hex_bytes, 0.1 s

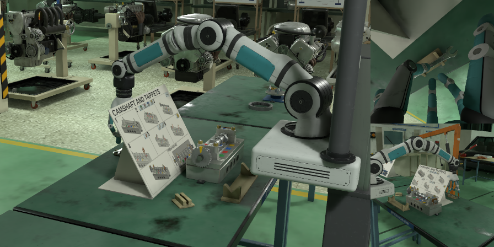R -213 599 1843, 0 100 0, -93 0 37, 25, tips 0 -21 147, 112 -37 130, 12 17 147, -12 17 147, -112 -37 129. Base. Camera 674, 1 29 96, 100 -3 0

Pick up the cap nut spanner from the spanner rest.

7FD809833800800800D69800800800800800800800800800800800800800800800800800800
